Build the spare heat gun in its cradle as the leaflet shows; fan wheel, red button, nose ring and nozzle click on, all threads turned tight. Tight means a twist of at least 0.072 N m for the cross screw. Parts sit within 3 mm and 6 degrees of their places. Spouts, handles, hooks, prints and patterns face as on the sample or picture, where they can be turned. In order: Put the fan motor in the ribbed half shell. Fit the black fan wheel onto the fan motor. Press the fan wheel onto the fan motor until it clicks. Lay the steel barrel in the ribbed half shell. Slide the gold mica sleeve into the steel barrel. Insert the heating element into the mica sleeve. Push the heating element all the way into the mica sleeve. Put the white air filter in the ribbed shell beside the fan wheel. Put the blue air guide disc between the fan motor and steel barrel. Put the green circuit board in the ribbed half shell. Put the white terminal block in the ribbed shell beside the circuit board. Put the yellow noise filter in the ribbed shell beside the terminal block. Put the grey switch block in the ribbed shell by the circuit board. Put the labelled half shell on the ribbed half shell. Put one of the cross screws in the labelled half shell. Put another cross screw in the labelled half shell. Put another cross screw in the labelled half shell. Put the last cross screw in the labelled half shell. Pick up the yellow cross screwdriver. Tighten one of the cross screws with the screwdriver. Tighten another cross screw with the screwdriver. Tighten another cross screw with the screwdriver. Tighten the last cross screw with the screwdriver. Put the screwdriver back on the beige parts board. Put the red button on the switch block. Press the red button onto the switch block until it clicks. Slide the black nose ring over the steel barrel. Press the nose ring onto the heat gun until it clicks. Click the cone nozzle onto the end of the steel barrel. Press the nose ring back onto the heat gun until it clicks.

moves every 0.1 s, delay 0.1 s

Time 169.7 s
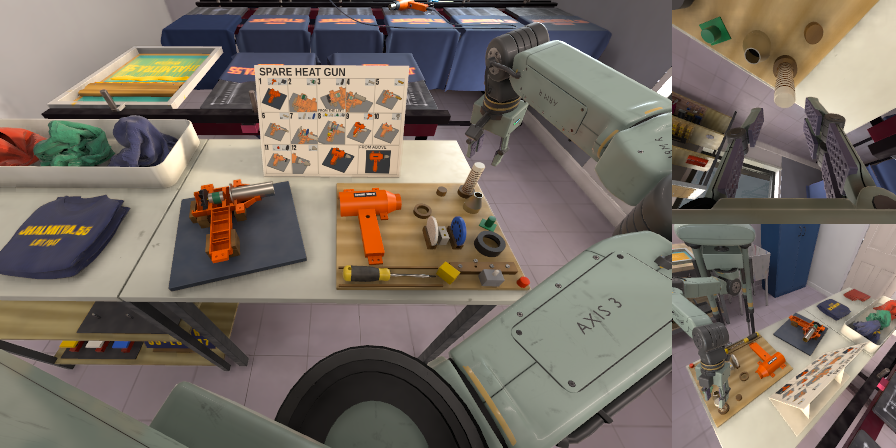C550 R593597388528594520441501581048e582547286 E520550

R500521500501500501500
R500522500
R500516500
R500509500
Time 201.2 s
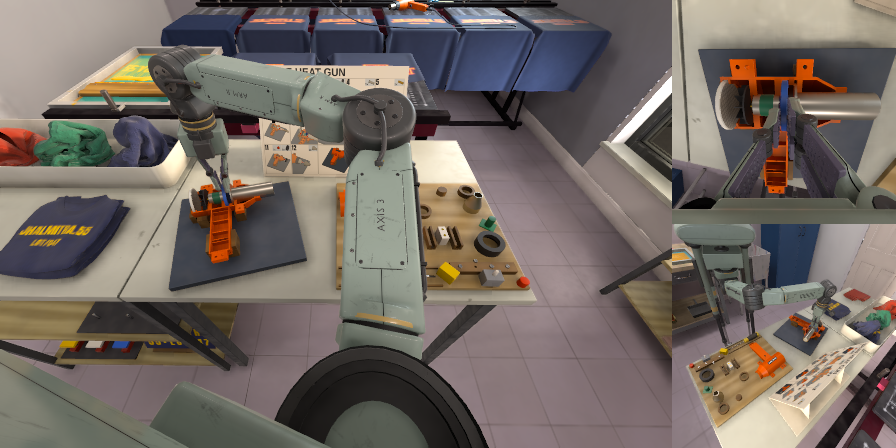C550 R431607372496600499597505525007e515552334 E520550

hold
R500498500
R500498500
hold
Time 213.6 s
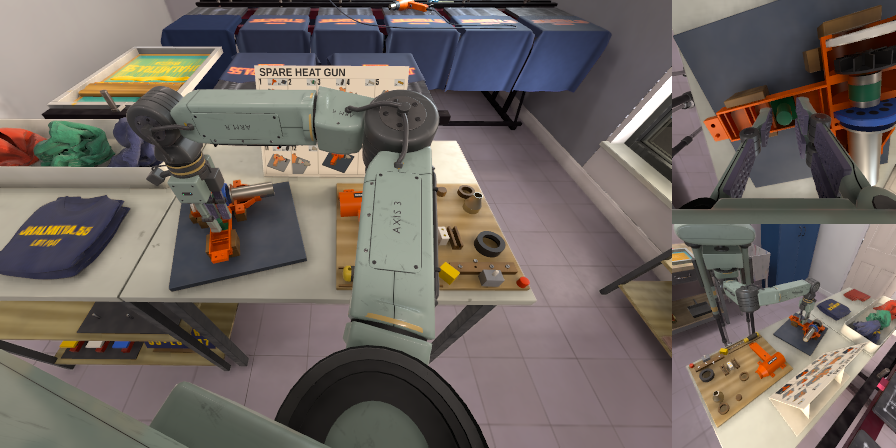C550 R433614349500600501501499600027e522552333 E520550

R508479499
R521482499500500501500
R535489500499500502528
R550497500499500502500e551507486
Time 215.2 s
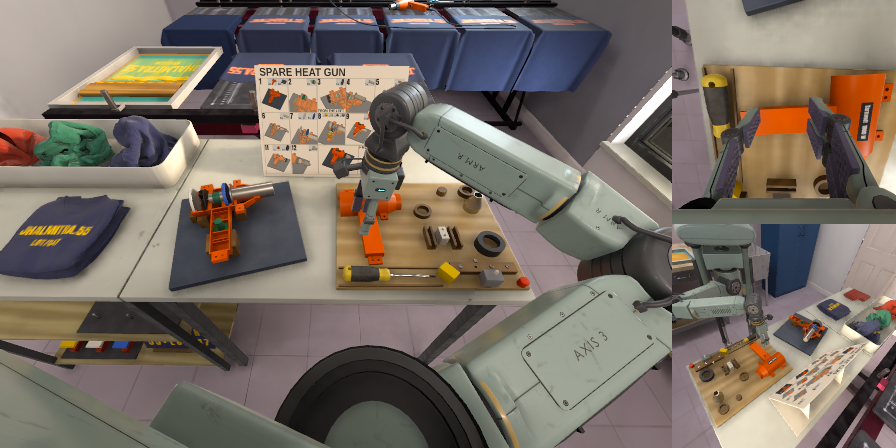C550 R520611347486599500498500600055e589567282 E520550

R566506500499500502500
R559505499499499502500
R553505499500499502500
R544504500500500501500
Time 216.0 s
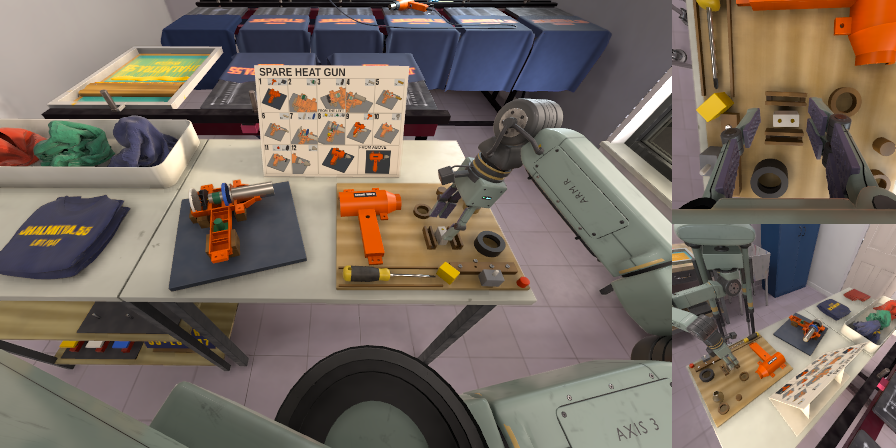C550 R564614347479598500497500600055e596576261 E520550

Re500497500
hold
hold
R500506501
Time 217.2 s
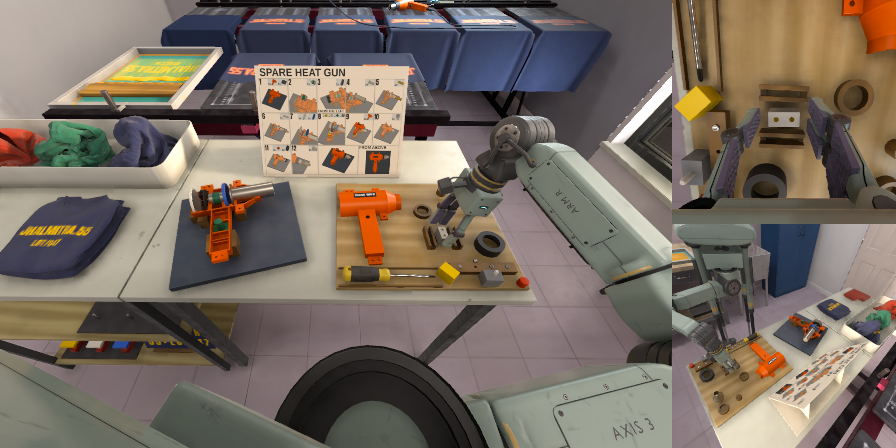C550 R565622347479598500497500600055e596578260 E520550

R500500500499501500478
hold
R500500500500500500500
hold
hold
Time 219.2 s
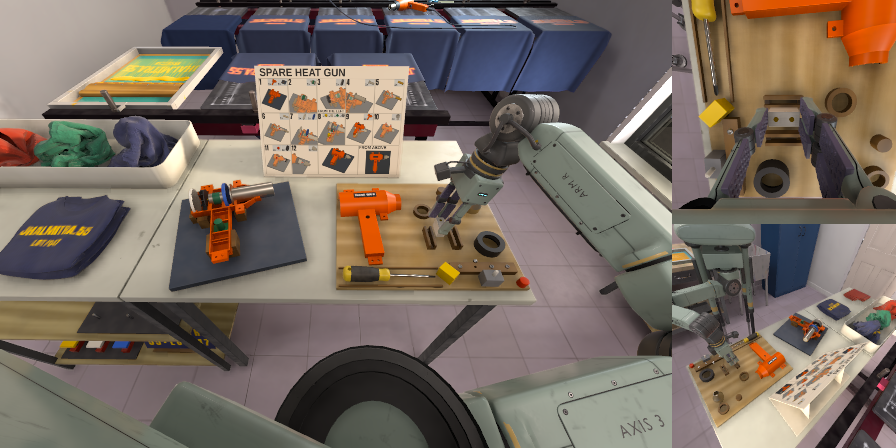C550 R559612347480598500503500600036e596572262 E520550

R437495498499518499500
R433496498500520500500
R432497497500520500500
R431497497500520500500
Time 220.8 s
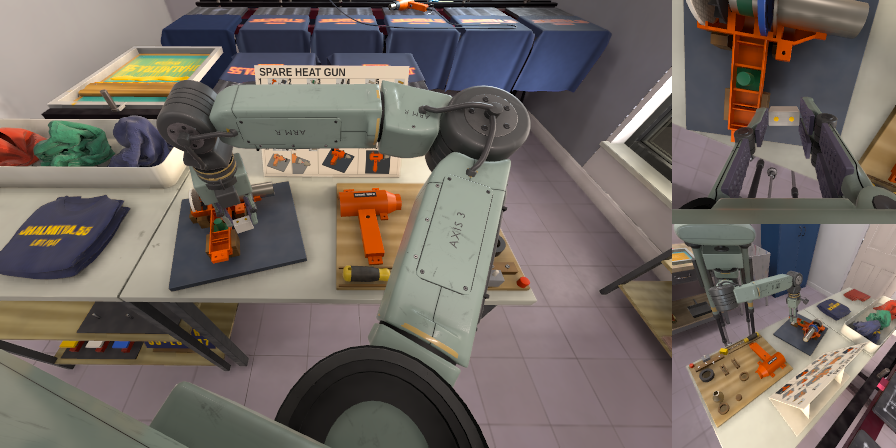C550 R449605344493598518592499540036e541547325 E520550

R475498499501508501500e474507511
R485500500501505501500e484512509
R494500500
R499500500500500500500
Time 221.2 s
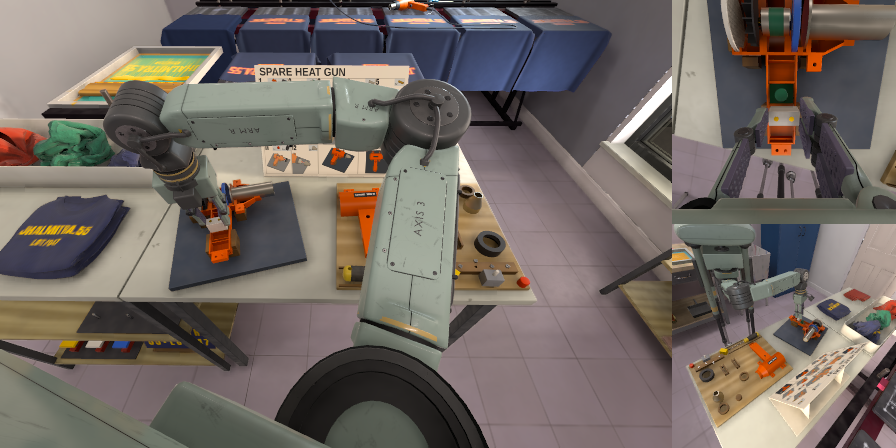C550 R435604343495598520597500525036e529549330 E520550

hold
hold
R500501500
R500502499
R500505497
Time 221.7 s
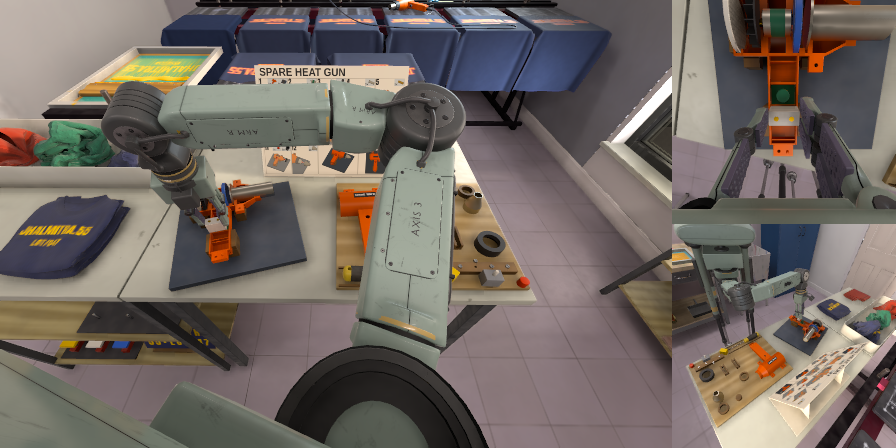C550 R434604343495598520597500525036e528549330 E520550

R500508497
R500508498
R500508499
R500507499
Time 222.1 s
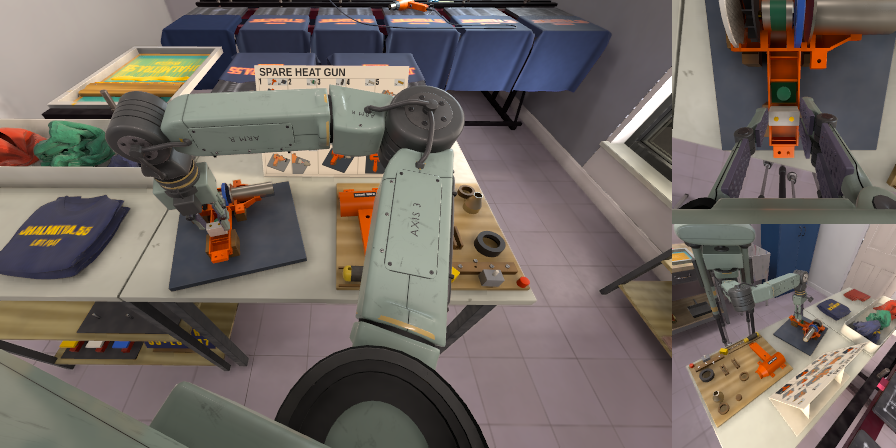C550 R434607342495598520597500525036e528550331 E520550

R500507499
R500507500
R500507500
R500505500
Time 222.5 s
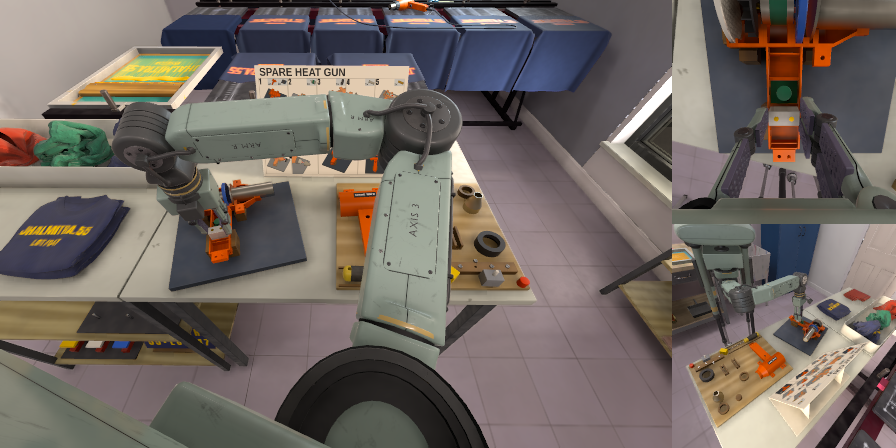C550 R434611342495598520597500525036e528552331 E520550

R500503500
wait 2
R500501500
R500498500
R500494500
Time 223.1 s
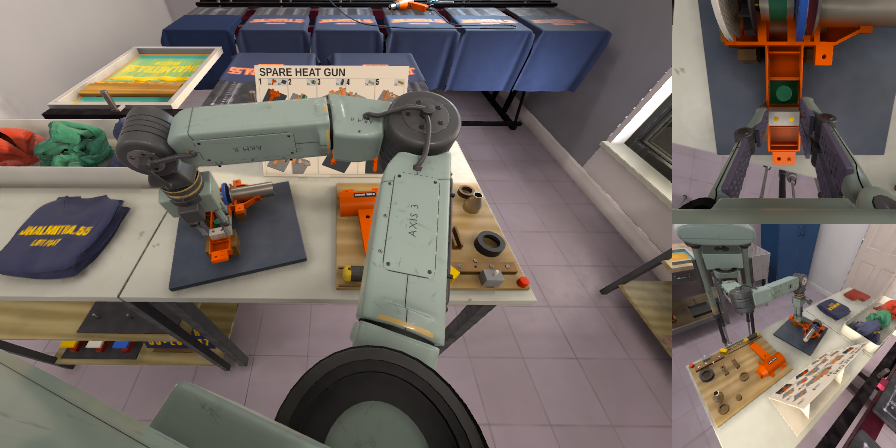C550 R434612342495598520597500525036e528552331 E520550

R500489500
R500486500
R500486500
R500489500
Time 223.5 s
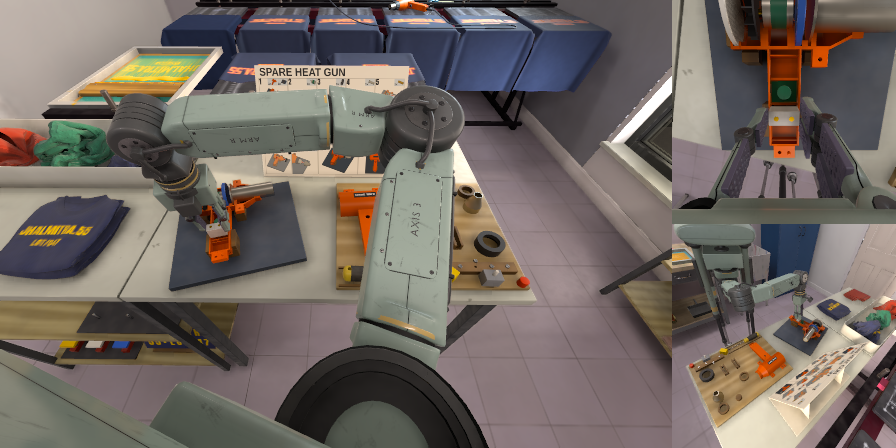C550 R434608342495598520597500525036e528550331 E520550

R500493500
R500497501
hold
hold
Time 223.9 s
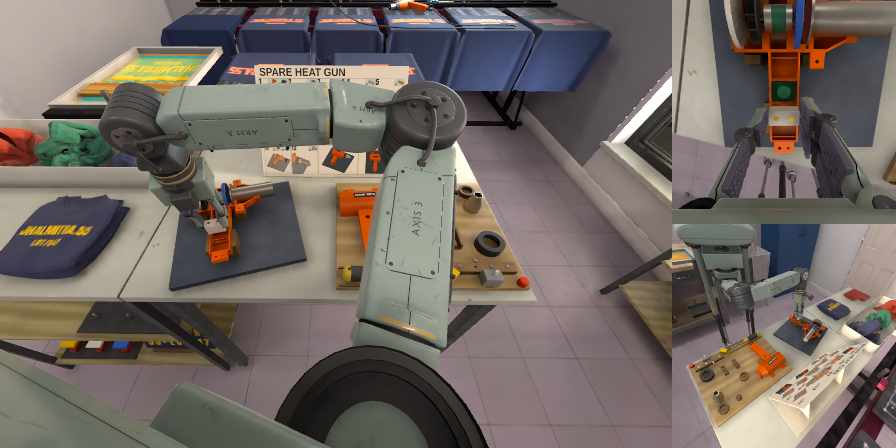C550 R434604342495598520597500525036e528549330 E520550

hold
R500502500500500501500
R500504500
R500507501500501502500
R500508501
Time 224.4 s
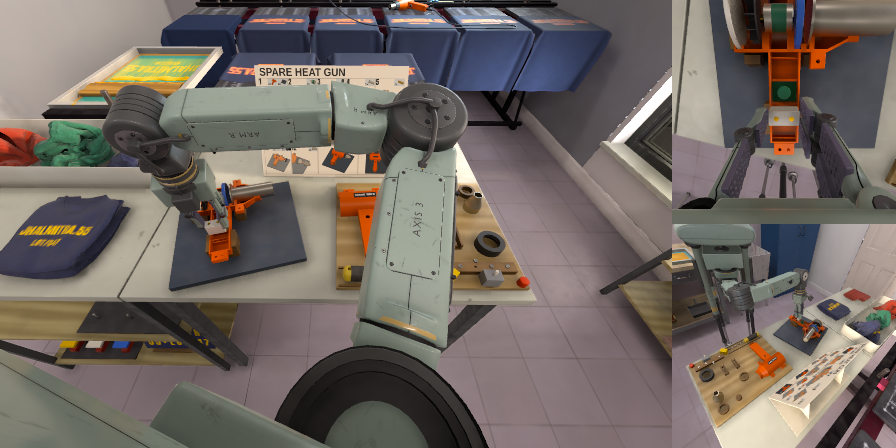C550 R434605342494598520597501525036e529549330 E520550

R501508500
R501508500
R500508500
R499507500
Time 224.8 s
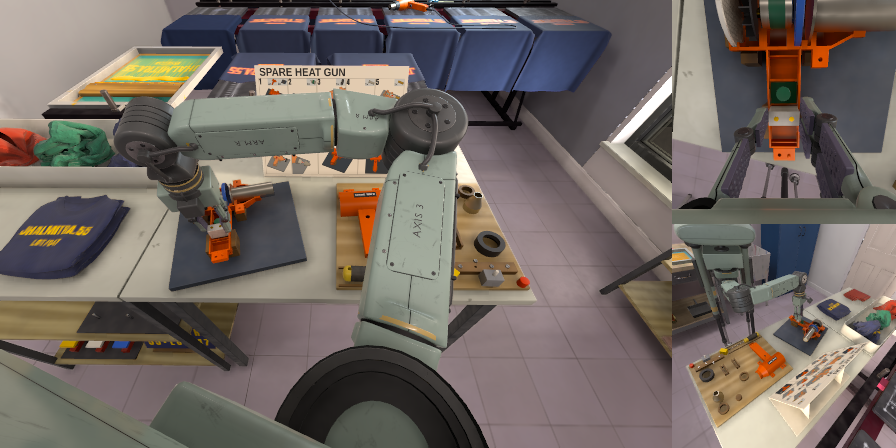C550 R435609342493598520597502525036e530551331 E520550

R500507500
R500508500
R500508501498500501500
R500508501
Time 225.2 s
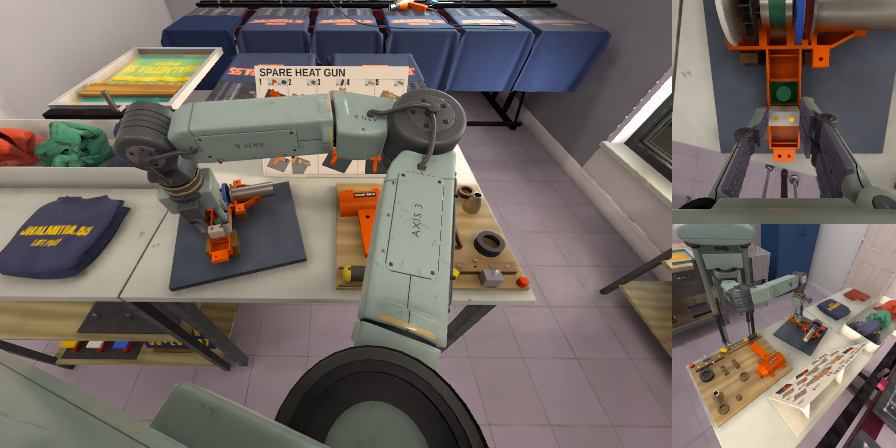C550 R434609342493598521597502525036e529551331 E520550

hold
hold
R500505501
R500503501
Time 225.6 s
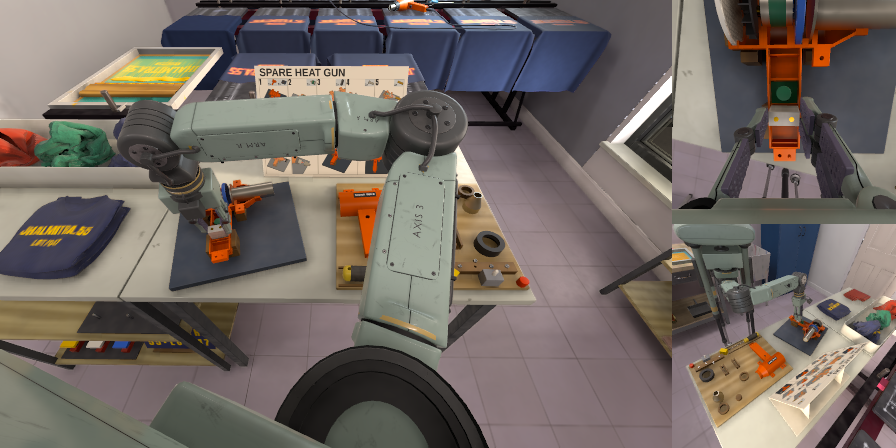C550 R434610342492598520597503525036e530552331 E520550

R500498501
R500493501
R500487501
R500485500
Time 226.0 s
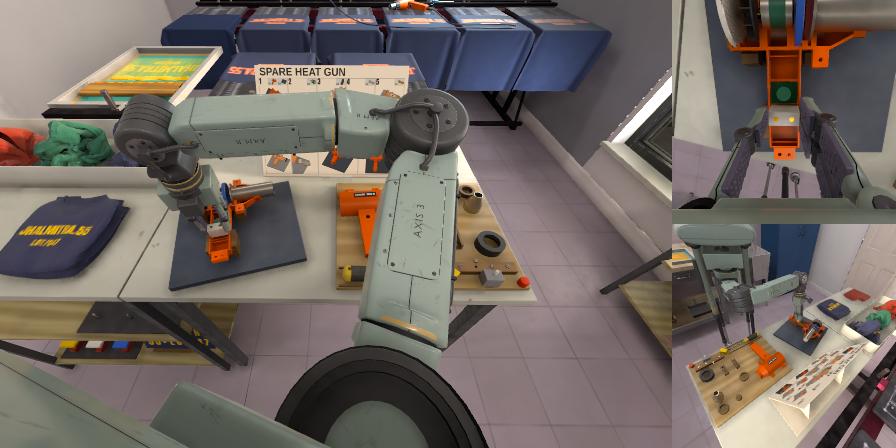C550 R435608342492598519597503524036e530551330 E520550

R500489500
R500493500
hold
hold
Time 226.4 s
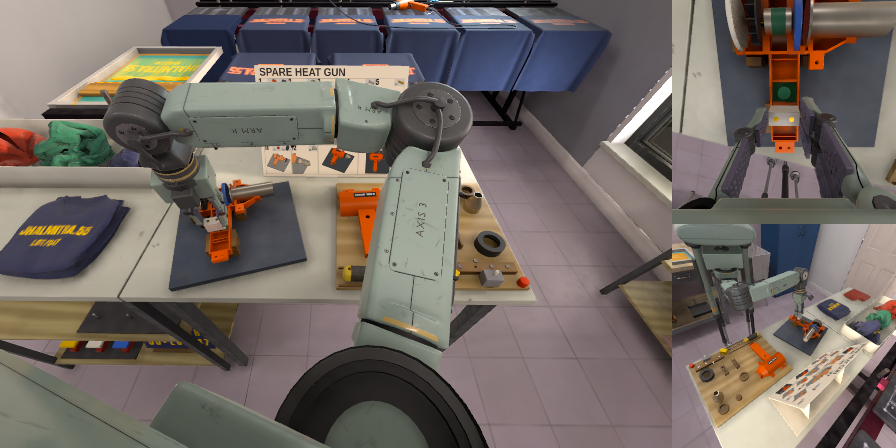C550 R435603342492598519597503525036e530549330 E520550

hold
R500502500
R499505500500500499500
R499508500500499499500
R500509501
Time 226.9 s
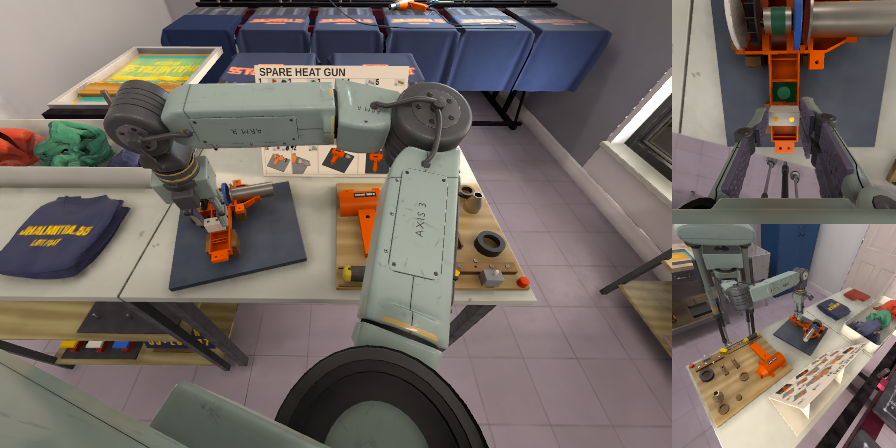C550 R435604342493598519597503524036e529549330 E520550

R500510501500499500500
R500509500
R500508499
R500508500
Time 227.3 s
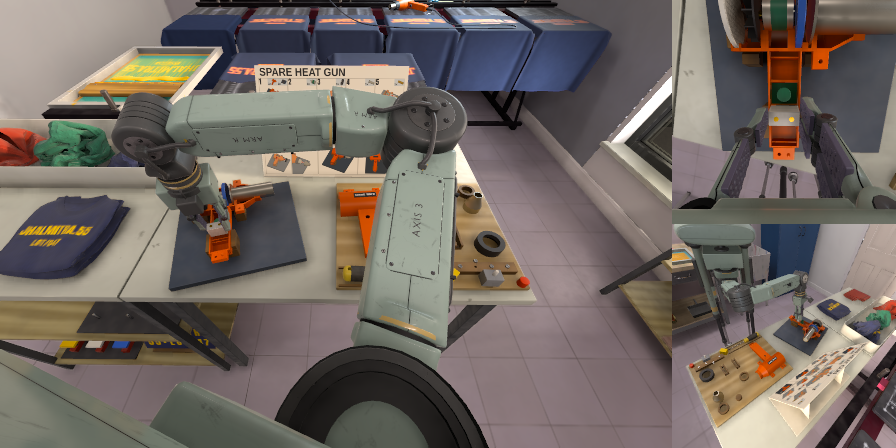C550 R434608342493598519597502526036e529551330 E520550

R500507500
R500507500
hold
R500507501
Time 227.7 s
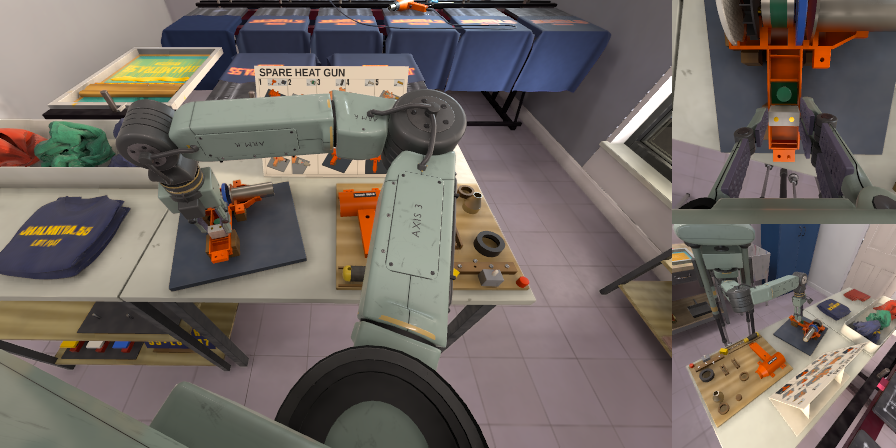C550 R434610342493598520597502526036e529551331 E520550

hold
hold
R500505501
R500503501
R499498501
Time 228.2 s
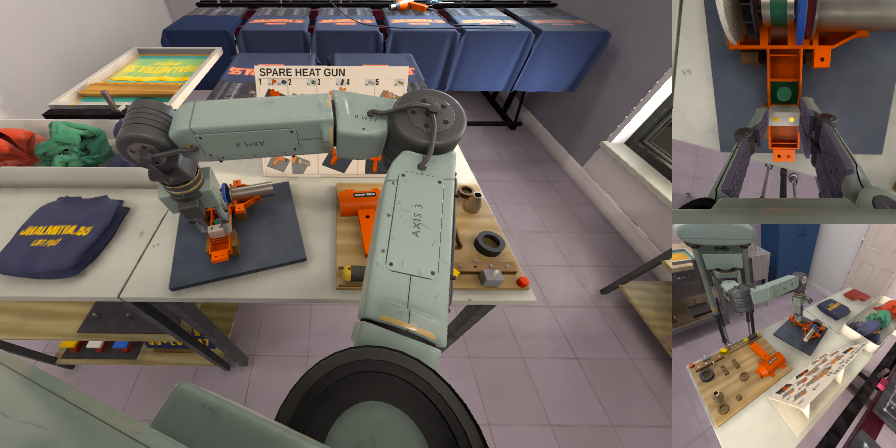C550 R434610342493598520597502526036e529551331 E520550

R499493501
R500487500e498499500
R500485499e500497499
R500489500
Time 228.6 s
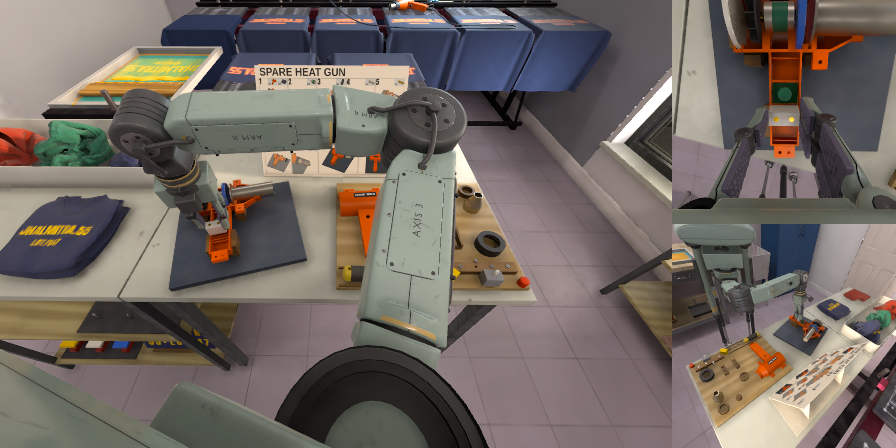C550 R434606342493598519597502526036e529551331 E520550

R500493501
hold
hold
hold
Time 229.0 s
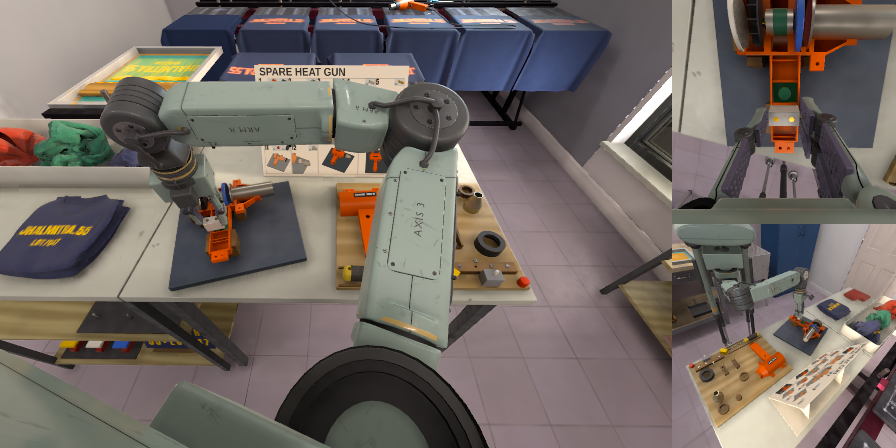C550 R434603342493598519597502526036e529549330 E520550

R500501500499500499500
R500502500497500499500
R500505500494500498500
R500507500493500498500
R499508500494500498500
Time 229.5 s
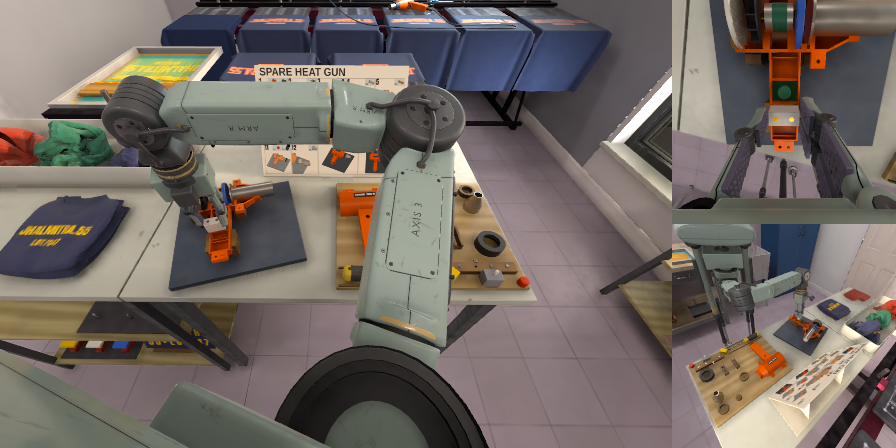C550 R434604342495599514597501526036e528550331 E520550

R500508500495500499500
R500508500
R500507501
R500506500
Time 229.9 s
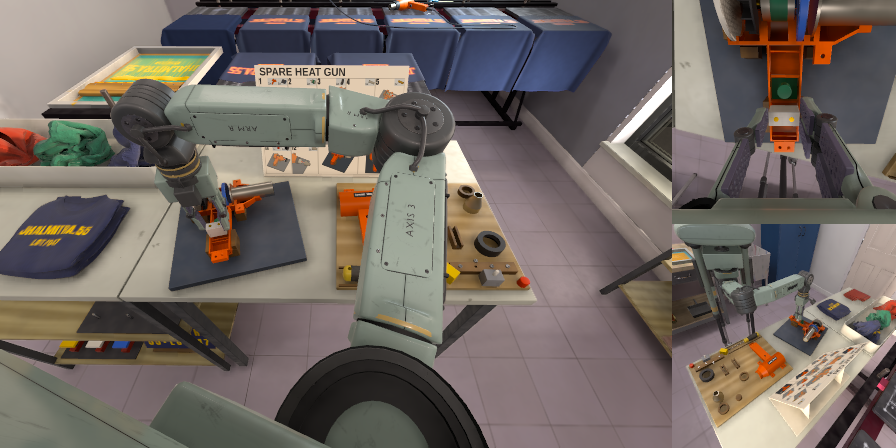C550 R434608342496600507597502526036e527553332 E520550

R500506500
R500506500
R500506500
R500505500
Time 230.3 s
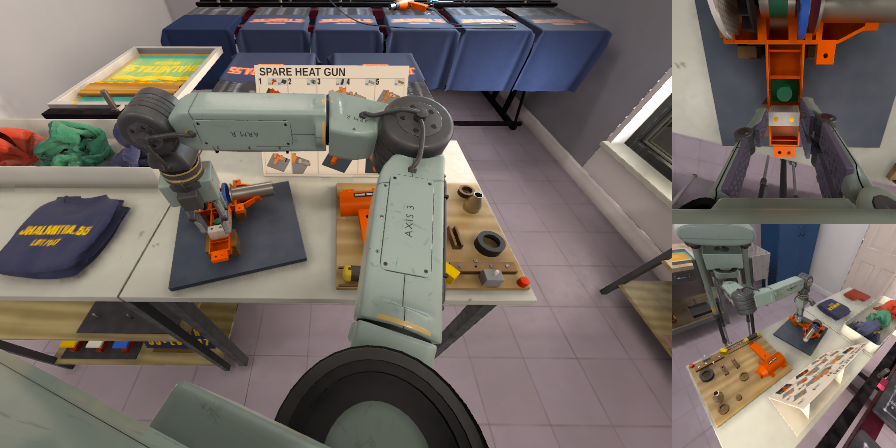C550 R434610342496600507597502526036e527554332 E520550

R500504500
hold
hold
R500501500500500499510
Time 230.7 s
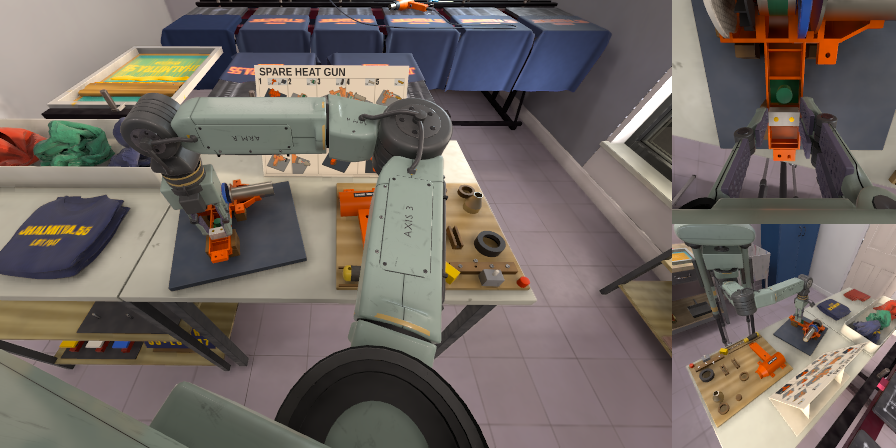C550 R434612343496600508597502526036e527555332 E520550

hold
R500500500500500500500
hold
hold
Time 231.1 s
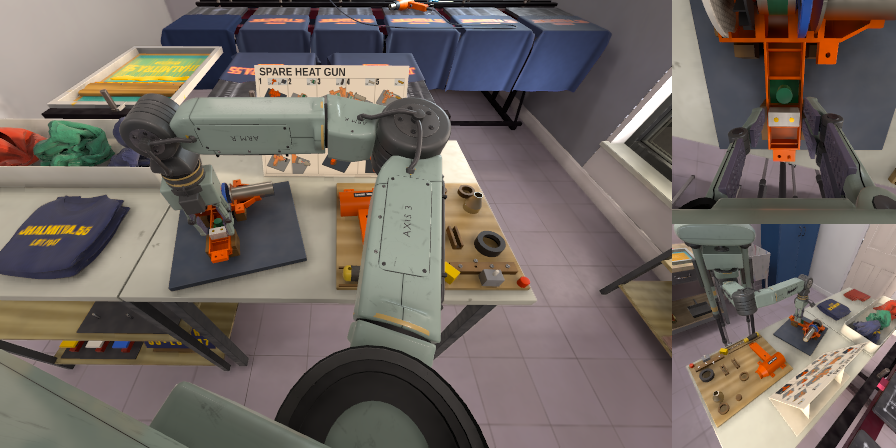C550 R434612343497600508597501526047e527555332 E520550

hold
R500496500
R501491500
R503485499500499500500
R508481499500496500500
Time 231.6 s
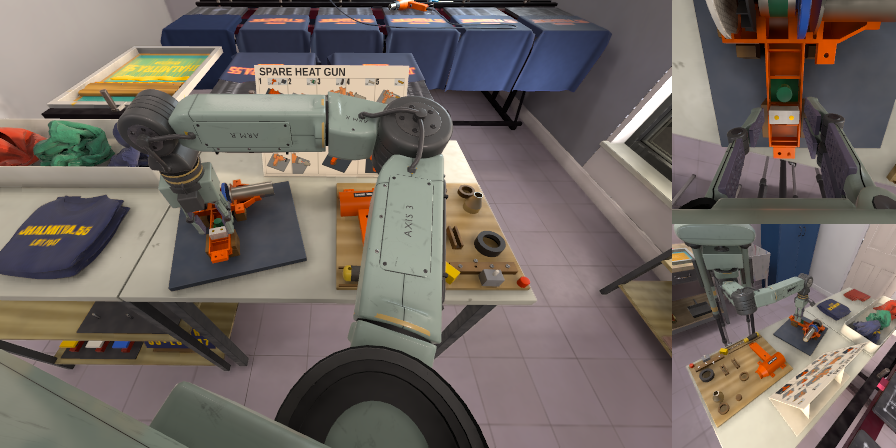C550 R434610342497600507597501526046e527554332 E520550

R519483497500491499500
R532489495500486498509
R546497493499479498500
R557503490499474498500e554517482
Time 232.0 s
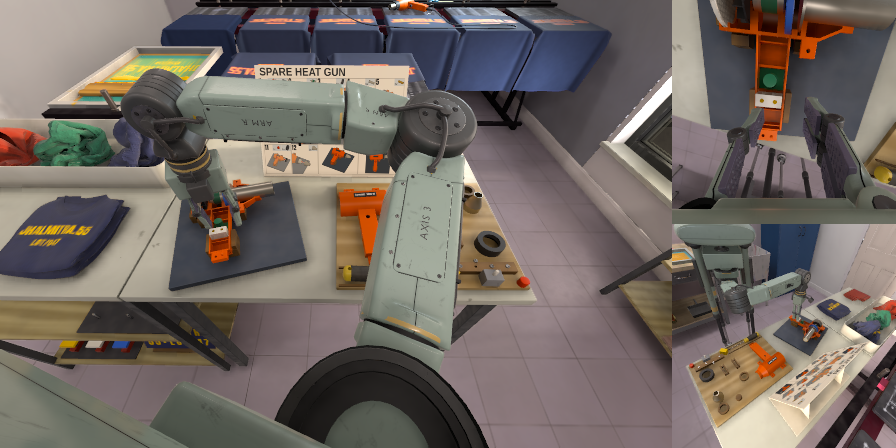C550 R443603341497600507593500538047e534552329 E520550

R563506489499472498500e557523477
R564507490499471498500
R563507490499471497500e554515464
R565508489499470497500e554506454
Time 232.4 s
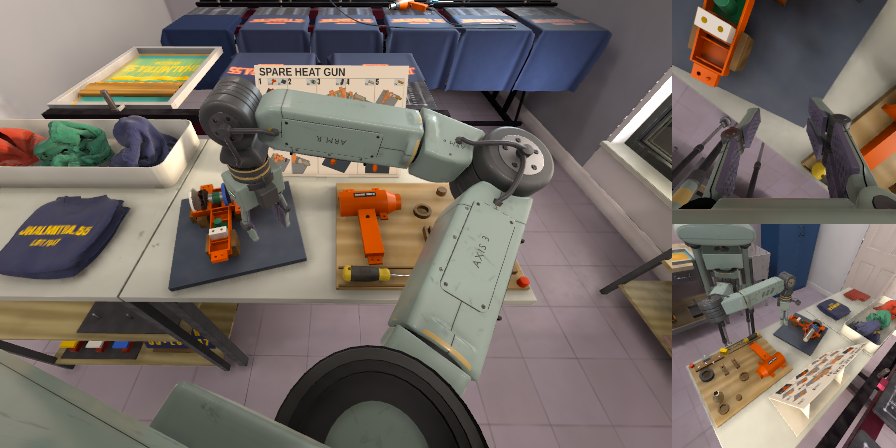C550 R468605337497600505570498572055e559560319 E520550

R566508489499470497500e551510449
R566507489499470498500e547507442
R564507489499470498500e541509440
R564507489499470497500e534502437
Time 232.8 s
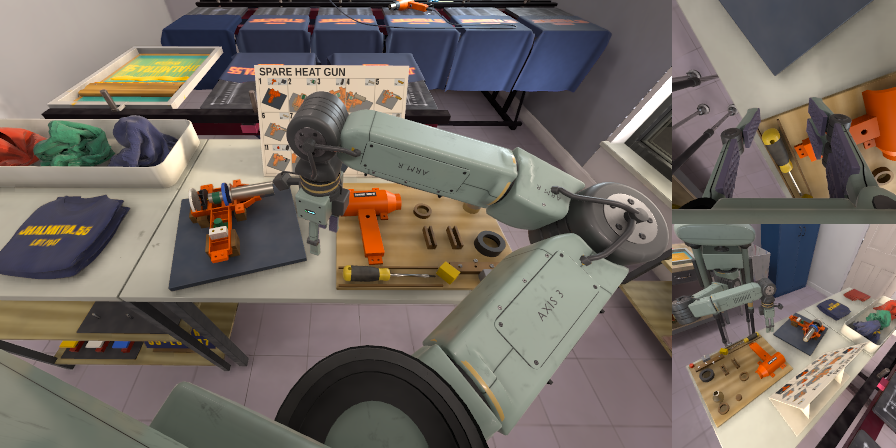C550 R497608332497600504532497595055e581564296 E520550

R563508489499471498500e527500435
R563507489499471498500e521500435
R565507489499470498500e515503437
R564507490499470498500e509500441
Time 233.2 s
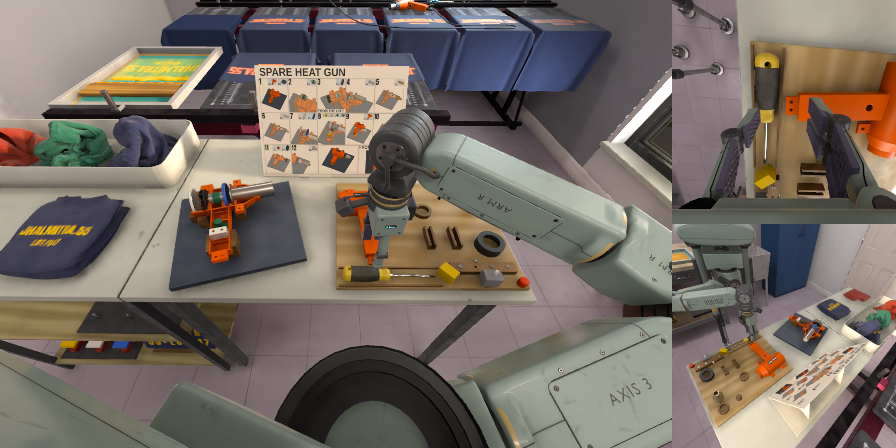C550 R525612327498600502488497599055e594566268 E520550

R559507491499473498500e505503450
R553505492499476498500e500494460
R542505493499480498500e499494469
R534503494499484498500
